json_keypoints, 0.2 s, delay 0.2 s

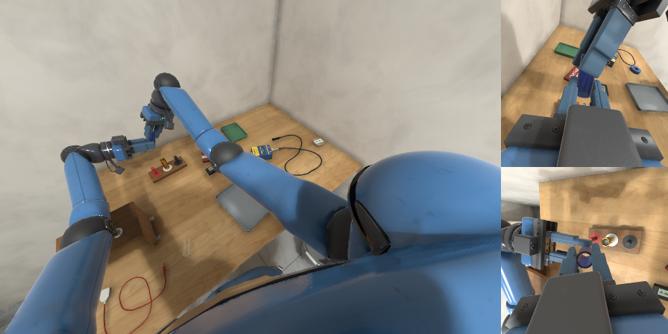R 745 83 1000, 16 55 -82, 39 -80 -46, 24. L 736 104 968, 12 -97 -23, -98 -15 10, 24. Base. Camera 99 -34 1437, 56 -28 -78, -45 -89 0
{"right": {"points": [725.6, 16.9, 1098.1, 736.3, 100.6, 1010.0, 753.8, 65.3, 989.7]}, "left": {"points": [721.6, 219.4, 995.3, 714.5, 100.2, 970.2, 758.0, 106.8, 965.5]}, "base": [0.0, 0.0, 0.000]}

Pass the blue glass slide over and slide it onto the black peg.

{"right": {"points": [725.3, 16.5, 1097.7, 740.7, 90.6, 1004.0, 748.6, 74.7, 994.8]}, "left": {"points": [721.9, 219.4, 995.6, 702.1, 98.3, 971.9, 771.1, 108.8, 964.4]}}
